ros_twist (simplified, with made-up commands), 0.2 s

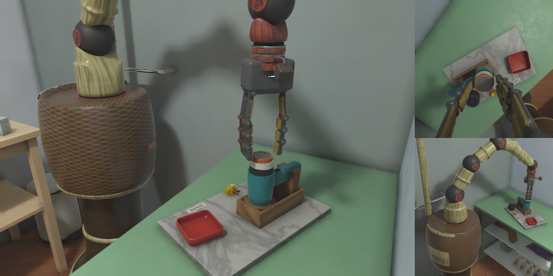R 621 -333 187, 0 0 -100, -90 -43 0, 56. Camera 652 -919 432, -23 90 -36, 97 24 -2

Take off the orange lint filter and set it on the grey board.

twist: {linear: {x: 0.001, y: -0.002, z: -0.026}, angular: {x: 0.00, y: 0.00, z: 0.00}}
gripper: {position: 0.056}
